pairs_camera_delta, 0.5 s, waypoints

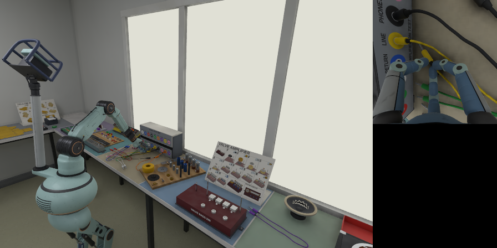R -384 253 1901, 56 72 41, -77 63 -4, 8, tips 0 -23 146, 6 -1 142, -6 -1 142. Base. Camera 857, 2 -95 -31

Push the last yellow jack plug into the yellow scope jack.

position x=-10 y=-54 z=-42 rotation rx=+0.8 ry=-14.4 rz=-0.3 grip=+4 thumb thumb_x=+0 thumb_y=-2 thumb_z=+1 index index_x=-14 index_y=-1 index_z=-8 middle middle_x=+15 middle_y=-1 middle_z=-8
